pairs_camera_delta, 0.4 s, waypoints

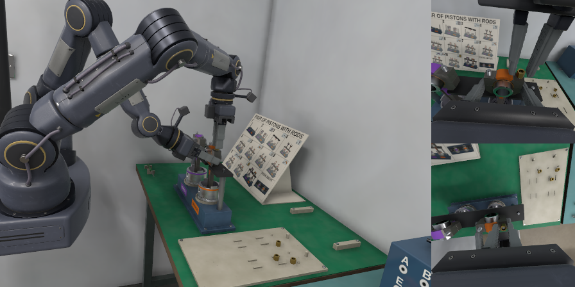R 6 0 941, -10 96 25, 30 27 -91, 20. L -15 40 976, 80 40 45, 36 27 -89, 74. Base. Camera 484, 10 -96 -25

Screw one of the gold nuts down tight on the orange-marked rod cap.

R: position x=+0 y=+0 z=-1 rotation rx=+2.1 ry=-21.6 rz=-5.6 grip=-20 | L: position x=+0 y=+0 z=+0 rotation rx=+0.1 ry=+0.0 rz=-0.1 grip=-10
